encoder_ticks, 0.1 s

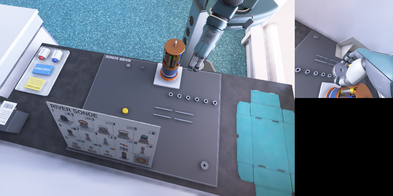R joints 52 2 131 9 0, 351 -345 264, 1 -1 -100, 61 -79 2, 45, tips 15 15 124, 24 75 126, 6 75 125. Torso joints 612. Base. Camera 621 -610 732, -35 7 -93, 25 97 -2
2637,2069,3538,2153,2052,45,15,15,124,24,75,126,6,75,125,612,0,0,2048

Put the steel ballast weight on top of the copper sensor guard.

2697,2015,3521,2223,2048,30,16,34,121,23,66,124,6,67,123,612,0,0,2048
